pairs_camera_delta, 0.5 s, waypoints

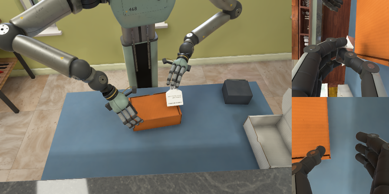R -46 89 867, 58 65 49, 13 52 -84, 56, tips 0 -38 145, 23 36 147, 0 36 147, -23 37 147. L 130 -63 948, -37 81 -45, 5 50 86, 0, tips 0 5 143, 23 2 143, 0 -8 147, -23 -2 145. Base. Camera 858, -6 -64 -77

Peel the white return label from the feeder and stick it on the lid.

R: position x=-1 y=+0 z=+0 grip=-1 thumb thumb_x=+0 thumb_y=+1 thumb_z=+0 index index_x=+0 index_y=+0 index_z=+0 middle middle_x=+0 middle_y=+0 middle_z=+0 ring ring_x=+0 ring_y=+0 ring_z=+0 | L: position x=-96 y=+29 z=-16 rotation rx=-1.6 ry=-3.4 rz=-3.7 thumb thumb_x=+0 thumb_y=-9 thumb_z=-4 index index_x=+0 index_y=-1 index_z=+0 middle middle_x=+0 middle_y=+17 middle_z=-8 ring ring_x=+0 ring_y=+0 ring_z=+0 | base forward=+0 left=+0 turn_left=+0.0
